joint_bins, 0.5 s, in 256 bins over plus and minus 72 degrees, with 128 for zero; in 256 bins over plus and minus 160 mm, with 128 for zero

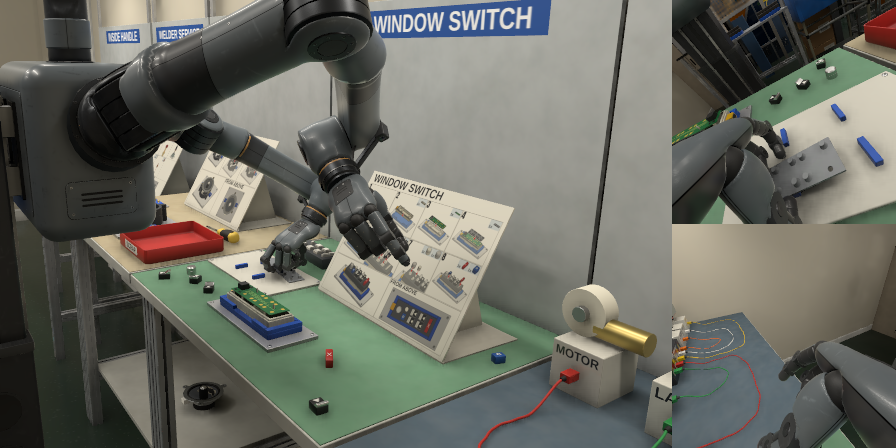R joints 115 84 -125 126 -105 106 24, 397 -377 245, 44 -46 -77, -71 -70 1, 45, tips 17 4 124, 27 88 125, 6 44 75, -13 40 66. L joints 73 29 -110 32 -53 96 22, 543 209 14, -3 14 -99, 99 17 0, 28, tips 17 -16 108, 27 -77 109, 6 -44 75, -13 -40 67. Torso joints 733. Base. Camera -178 -1046 521, 55 79 -26, 82 -57 2

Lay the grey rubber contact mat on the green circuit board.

128 128 128 128 128 128 128 120 128 128 128 128 128 128 128 128 128 128 128 128 128 128 128 128 128 128 128 50 128 123 128 128 133 128 128 128 128 128 128 128 128 128 128 128
